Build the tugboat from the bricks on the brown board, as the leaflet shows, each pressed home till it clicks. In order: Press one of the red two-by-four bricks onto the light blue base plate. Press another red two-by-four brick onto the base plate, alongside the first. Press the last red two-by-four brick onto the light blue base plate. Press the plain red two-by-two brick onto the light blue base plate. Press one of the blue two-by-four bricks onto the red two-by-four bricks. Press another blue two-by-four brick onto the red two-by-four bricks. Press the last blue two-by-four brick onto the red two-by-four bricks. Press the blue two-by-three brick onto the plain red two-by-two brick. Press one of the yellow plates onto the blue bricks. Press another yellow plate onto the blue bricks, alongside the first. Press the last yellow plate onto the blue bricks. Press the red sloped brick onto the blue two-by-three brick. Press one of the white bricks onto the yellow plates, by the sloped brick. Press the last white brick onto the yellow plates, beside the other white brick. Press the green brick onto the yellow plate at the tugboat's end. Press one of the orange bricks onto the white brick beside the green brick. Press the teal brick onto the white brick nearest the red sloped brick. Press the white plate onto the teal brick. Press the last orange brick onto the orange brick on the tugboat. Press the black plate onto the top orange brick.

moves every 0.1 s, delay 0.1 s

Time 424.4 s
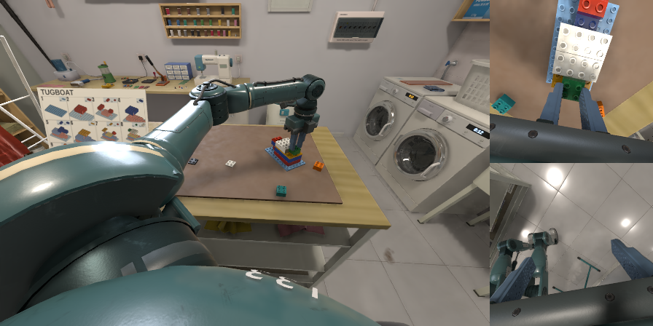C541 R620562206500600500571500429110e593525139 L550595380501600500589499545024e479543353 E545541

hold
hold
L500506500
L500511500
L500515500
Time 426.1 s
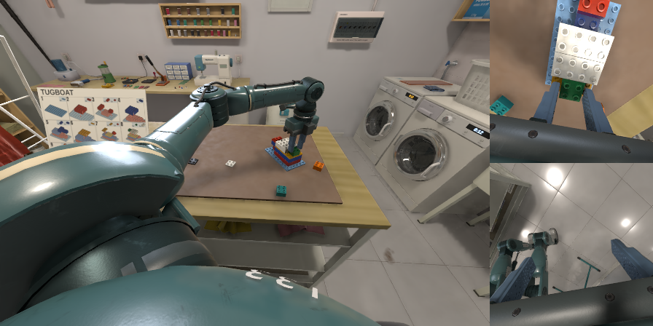C541 R620562206500600500571500429110e593525139 L550596380501600500589499545032e479544353 E545541

L498494499
L493483499e492488501
L480481498500499500500e480488504
L462491495
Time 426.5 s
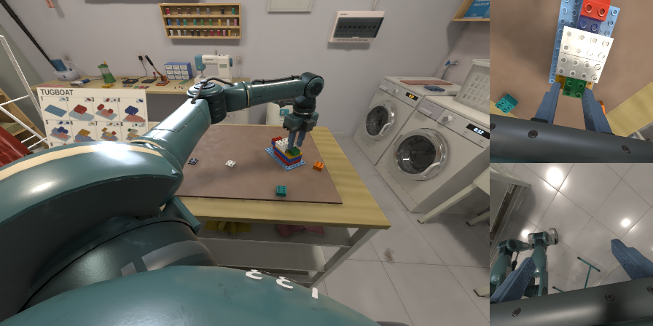C541 R620562206500600500571500429110e593525139 L546591379501600500589499546032e475541354 E545541

L449502494500498501497
L445507493
L446507492500498500500
L446507492
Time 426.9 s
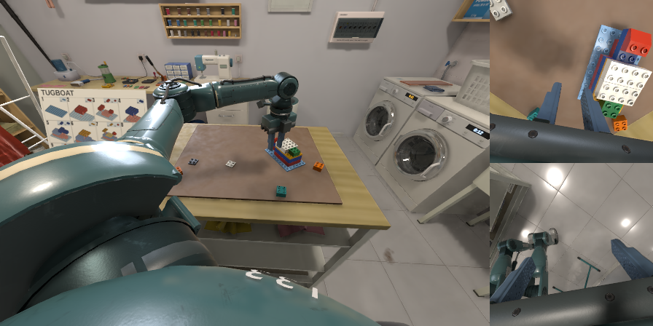C541 R620562206500600500571500429110e593525139 L524593377501600501588499548029e451543354 E545541

L446507493499498500500
L446507493
L446507493499499501500
L446507493499498501500
